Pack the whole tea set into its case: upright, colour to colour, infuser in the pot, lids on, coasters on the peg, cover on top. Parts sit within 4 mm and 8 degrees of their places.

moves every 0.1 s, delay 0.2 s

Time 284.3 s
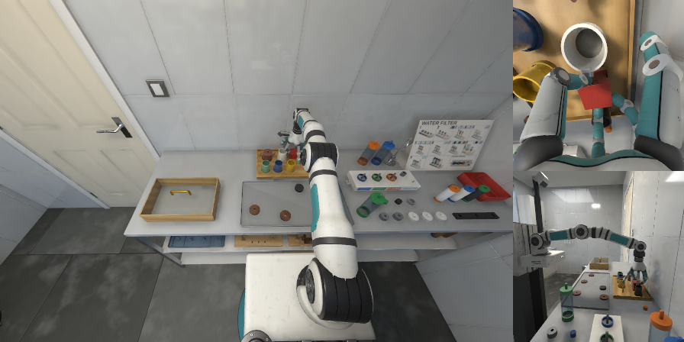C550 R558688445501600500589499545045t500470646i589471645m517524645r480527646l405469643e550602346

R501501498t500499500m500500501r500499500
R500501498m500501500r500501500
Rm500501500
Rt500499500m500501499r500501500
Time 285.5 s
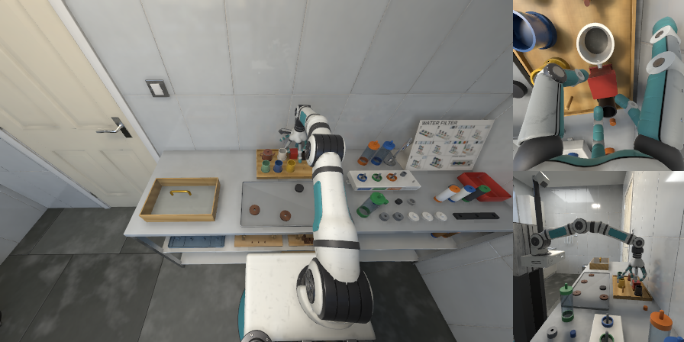C550 R558681440500600500591500542060t500462646i604466637m522530646r477532646l396466637e550592343

R502496461500506500500i505498496l496499497
R503497456500507500500l496499496
R503497452499507500500l496499496
R503497449499507500500
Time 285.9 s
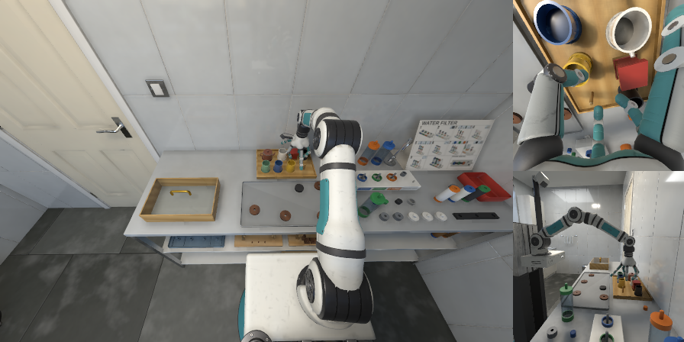C550 R559680425500600501594500535060t500462646i612463629m522531647r477531646l392465633e550574334

R502499448499507500500l498499498
R502502448499508500500l495499496
R503505450499508500500
R503512455500507500500l496499496
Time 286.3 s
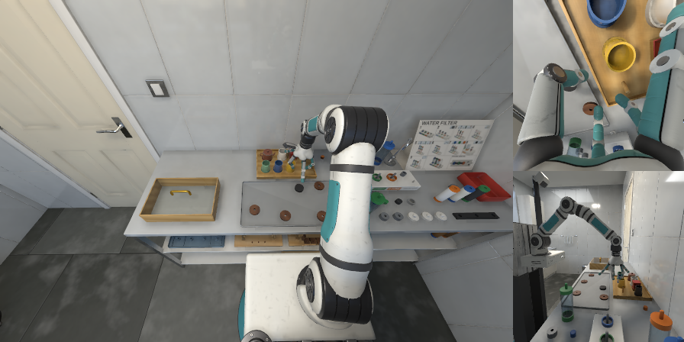C550 R559679403500600501597500524060t500462646i613463629m522531647r477531646l392465634e550558323

R502519462500505500500l496499496
R501519476499503500500
R501515488
R501510495l496498496
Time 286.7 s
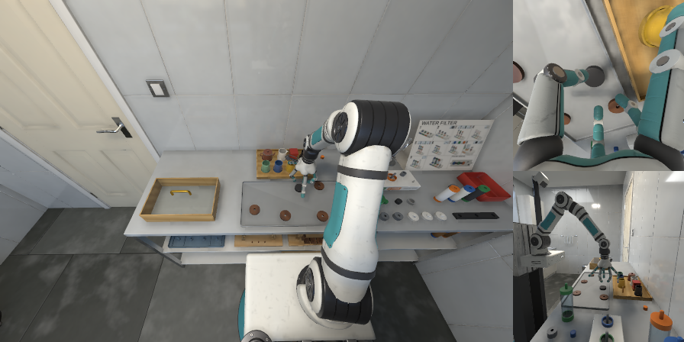C550 R560686386500600501599500515060t500462646i613463629m522531647r477531646l390465632e550550315

R501505498
hold
Rl499500499
R500499499
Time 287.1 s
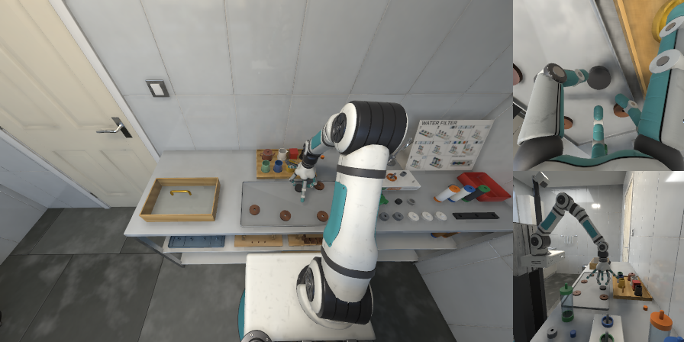C550 R560690384500600500599500514060t500462646i613463629m522531647r477531646l387463629e551552316

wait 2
Rl498499498
hold
Rl498499498
hold
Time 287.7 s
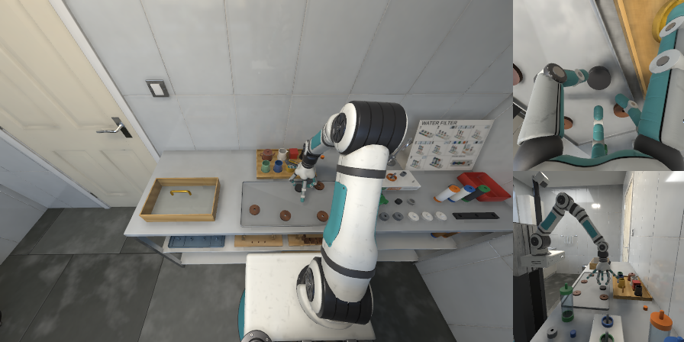C550 R560690384500600500599500514060t500462646i613463629m522531647r477531646l388464630e551552316

hold
R500514500
R499528501
R499526501
R500515500
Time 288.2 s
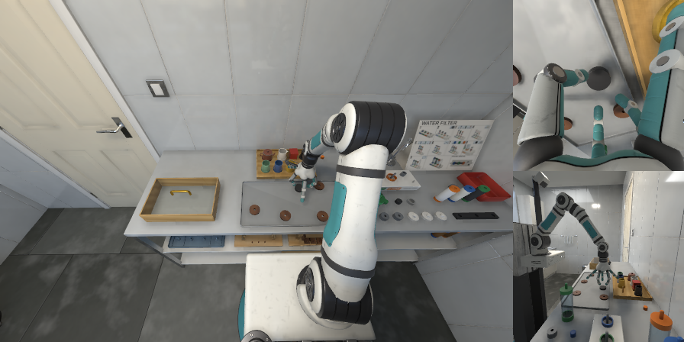C550 R560692384500600500599500514060t500462646i613463629m522531647r477531646l387463629e551553317

R500507498
R501505498
hold
hold
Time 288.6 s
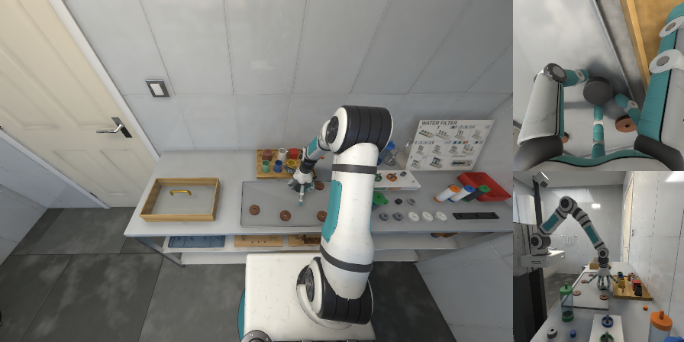C550 R559700384500600500599500514060t500462646i613463629m522531647r477531646l387463629e551557322

Rt500501500m499499500
R500499499t500504500m497496500r503497500
Rt500508500m495493500r505494500
Rt500510500m497496500r506491500
Rt500504500m497496500r502496500
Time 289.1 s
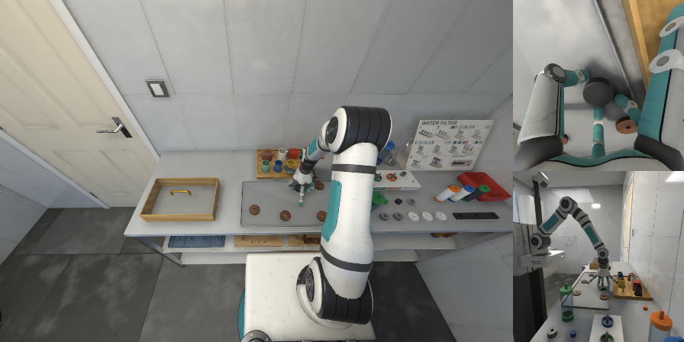C550 R560701384500600500599500514058t500463646i613463629m522530647r478531646l387463629e551558322

Rt500499500m497496500
Rt500508496i499501501m494493496r504494497l502501502
Rt500517492i496502504m491488493r509488494l505501504
Rt500523489i493502506m489485491r512485492l507502506
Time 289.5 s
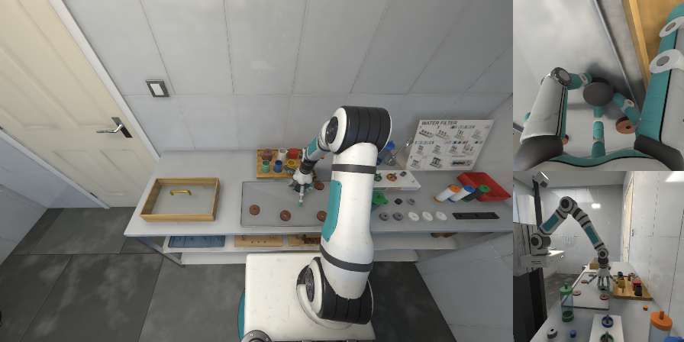C550 R559701384500600500599500514047t500469647i613463629m518525647r481526647l387463629e551558322

Rt500522489m489485491r512485491l506502505
Rt500522489i494502505m489484491r513484491l506502505
Ri494502505l506502505
R501497500t500521489i494502505l506502505
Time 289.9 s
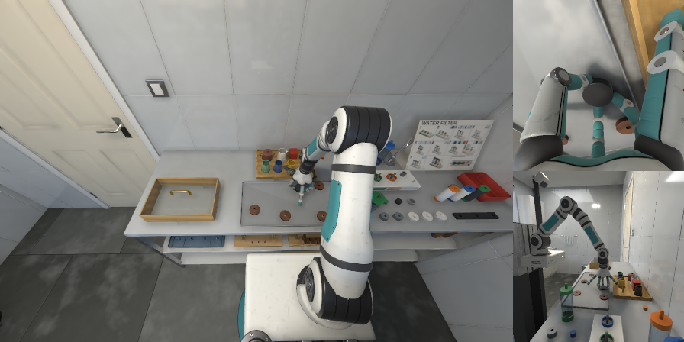C550 R559701384500600500599500514043t500471646i607465634m517524646r482525646l393465634e551558322

R501487500i494502504l506502504
R501475500i497501502r512485491
R502463505500499500500
R504456513500496500500i497501502l503501502
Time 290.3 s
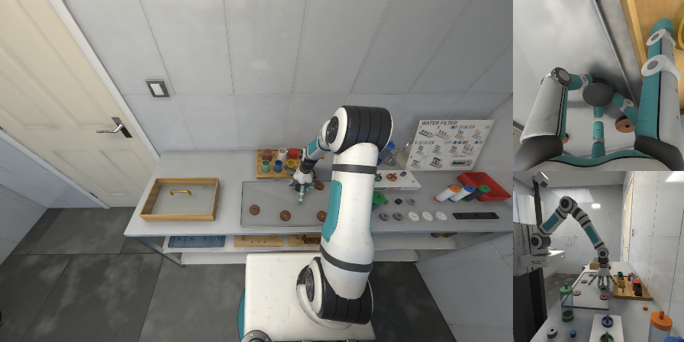C550 R560699384500600500599500514043t500471646i601467639m518524646r482525646l399467639e551557321

R508461527500492501500l505502503
R511472539500488501500
R513486547500485500500
R514495550500484500500
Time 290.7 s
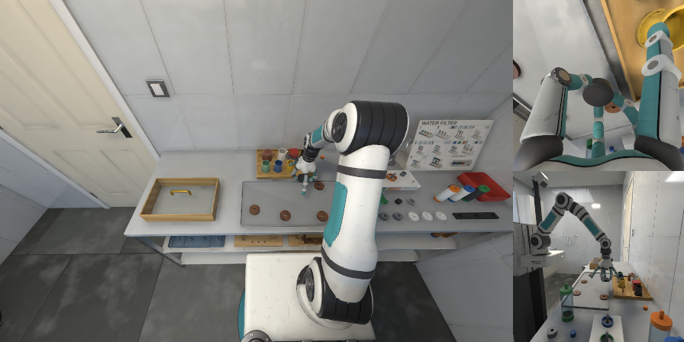C550 R561682391500600500598500521043t500471646i598468641m518523646r482525646l403468642e551552316

R515499551500484500500
R515500550501485500500m488485491l502500501
R513500547501485500500
R512500544501486500500
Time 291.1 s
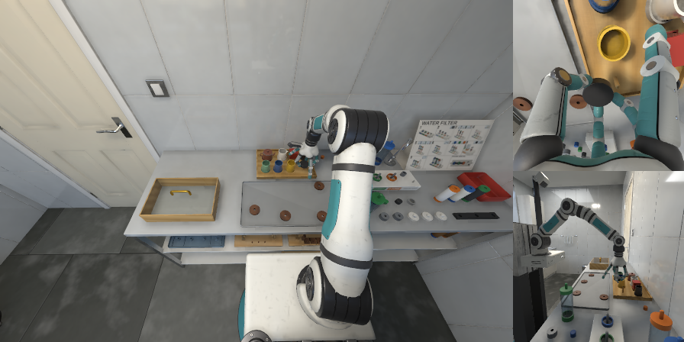C550 R567679412500600499590501543043t500471646i596469642m518523646r482525646l407470644e554563327

R511500540501488500500
R510500535501489500500
R509500529501491500500
R507500523501493499500
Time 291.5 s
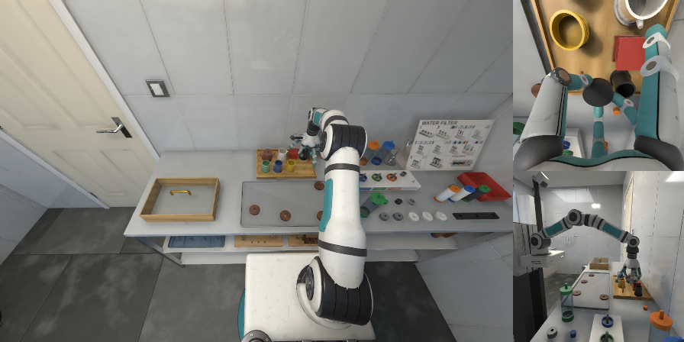C550 R573680432499600499580501561043t500471646i596469642m518524646r482525646l408470644e557581338

R504500515501495499500
R502500508
R502500503501499500500
hold
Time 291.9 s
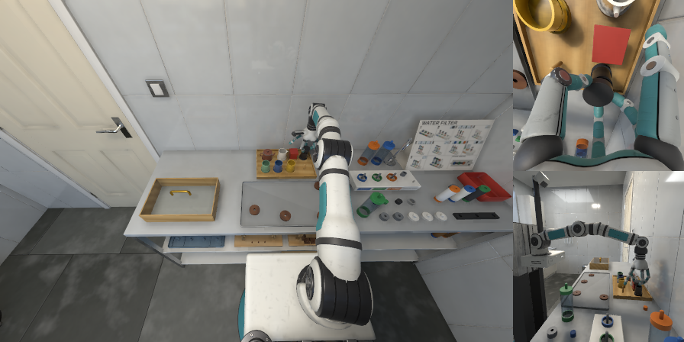C550 R576680442500600499572500569043t500471646i596469642m518524646r482525646l408470644e558598343

hold
R500499499
hold
hold
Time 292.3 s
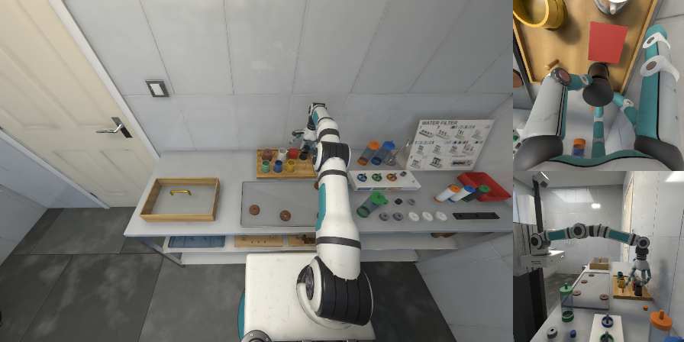C550 R576680443500600500571500570043t500471646i596469642m518524646r482525646l408470644e558601344

hold
hold
hold
R500499498
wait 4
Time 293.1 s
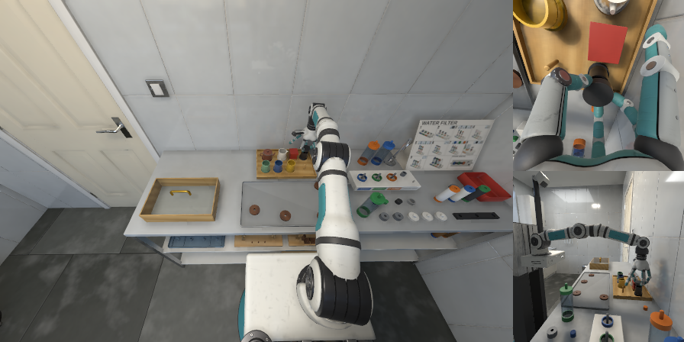C550 R576681443500600500572500570043t500471646i596469642m518524646r482525646l408470644e558601344

hold
R500504498
R500510498
R500512499
R500510499m487486492r512484491
R500508498
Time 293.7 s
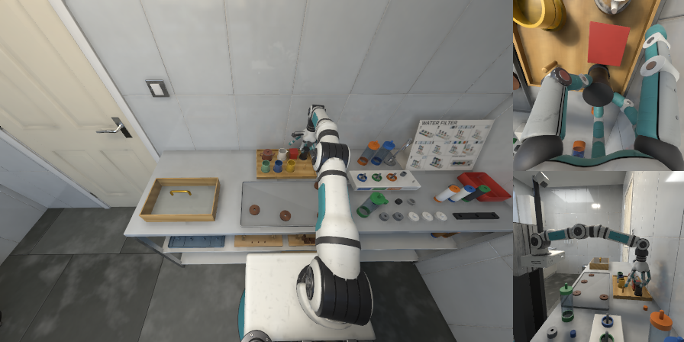C550 R576684443500600500572500570043t500471646i596469642m518524646r482525646l408470644e558601344

R500506498
R500505498
R500504499
hold
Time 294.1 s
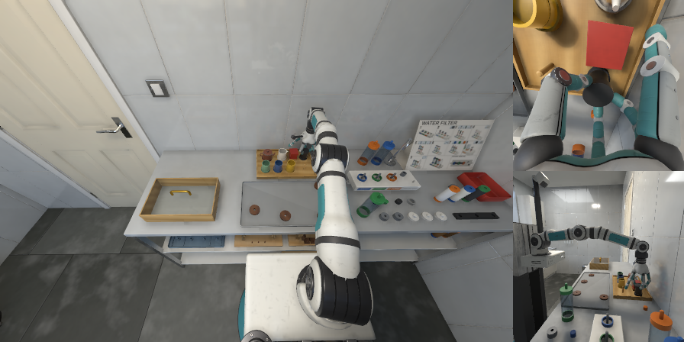C550 R576687443500600500572500570043t500471645i596469642m517524646r482525646l408470644e559603345

R500501498
hold
Rt500520490m488484491r514484491
hold
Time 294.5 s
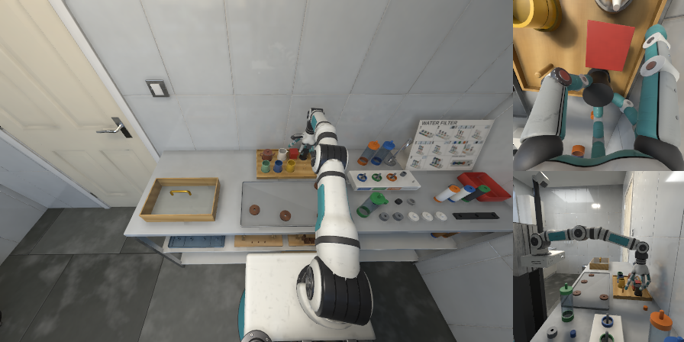C550 R576688443500600500572500570043t500471645i596469642m517524646r482525646l408470644e558604345

R500502499
R500504499
R500504498
R500505498
hold
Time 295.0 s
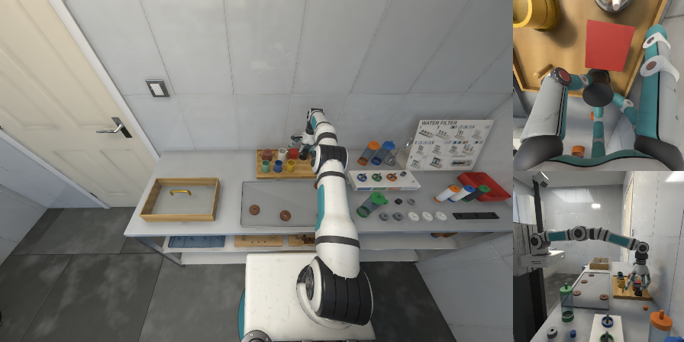C550 R576688444500600500572500570043t500471645i596469642m517524646r482525646l408470644e558605345

R500505498
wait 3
R500503498t500511496m494492497r507492496
R500501498t500501500m500499500r500499500
Rt500499500m500501500r500501500
R500501498m500501500r500501500
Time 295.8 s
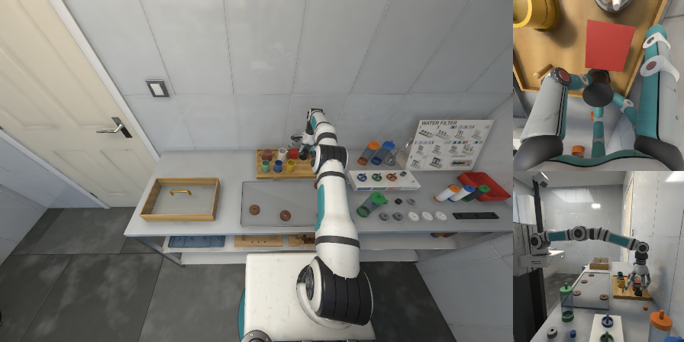C550 R576688444500600500572499570044t500471646i596469642m517524646r482525646l408470644e558605345

Rt500499500m500501500
R500497498t500501500m499499500r501499500
R500487498t500498499m501502499r499502499
R500478498t500493500i505498496m504506500r496505500l493498496
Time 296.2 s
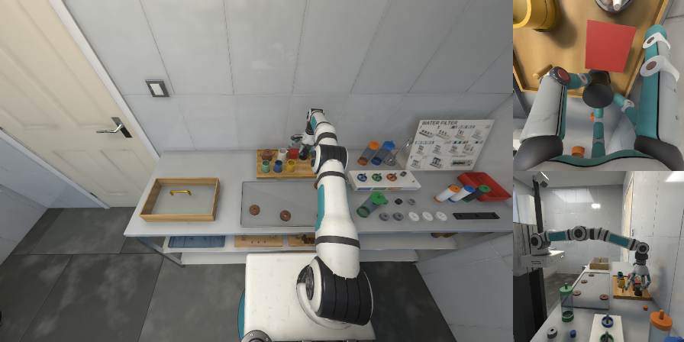C550 R576688443500600500572500570047t500469646i596469642m519526647r481527646l408470644e558604345

R498480492t500489500i509497494m506509500r494508500l488496492
R495488485500499500500t500492501i510497493m505506501r496506501l487496492
R493492479i510497492m503503500r498503500l488497492
R491494474500499500500i507498494l489497491
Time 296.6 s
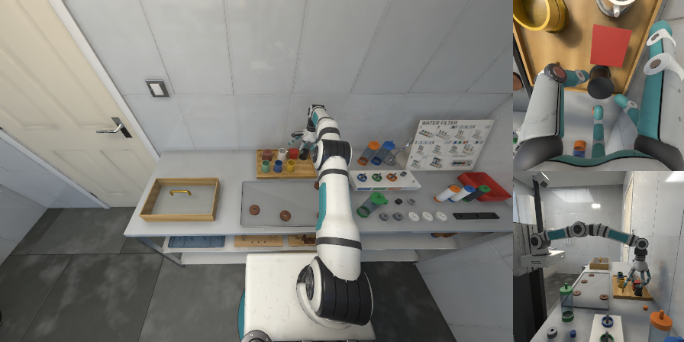C550 R575682441500600500571500570062t500461646i602467638m522532647r477532646l401467640e558598343

R488495469l494498494
R486496464500498501500
R484497458l496499496
R483499454499498500500l496499496
